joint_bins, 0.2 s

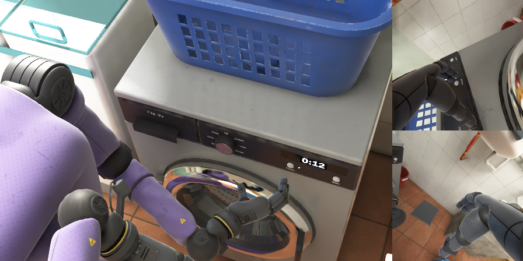R joints 109 -2 -93 112 64 -98 113, 406 77 956, 0 0 -100, 100 0 0, 83, tips 17 -11 104, 26 92 107, 7 92 107. L joints 12 13 -23 91 -77 -88 22, 455 401 738, -19 96 -21, -94 -24 -26, 83, tips 17 11 104, 26 -92 107, 7 -92 107. Torso joints 262. Camera 660 -158 1784, -32 50 -80, 91 40 -11

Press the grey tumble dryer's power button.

128 128 128 128 128 128 128 255 128 128 128 128 128 128 128 128 128 135 118 112 122 121 112 127 255 128 128 128 128 128 128 128 128 128 128
